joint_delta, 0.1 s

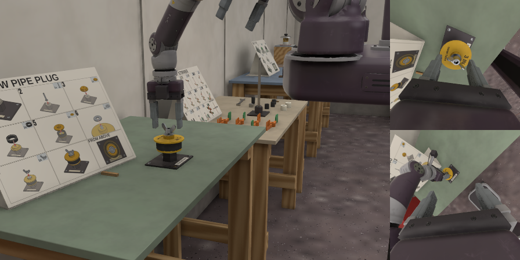R joints -4 -19 7 143 0 23 -136, 333 -169 397, 43 3 -90, -57 -76 -30, 94. L joints -31 67 8 60 1 45 131, 505 -79 113, -2 0 -100, -98 -19 2, 61. Torso joints 866. Base. Camera -20 970 395, 37 -89 -25, -92 -38 -1

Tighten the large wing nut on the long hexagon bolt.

R500501500499500500500500 L501500501497501502763464 B500500500
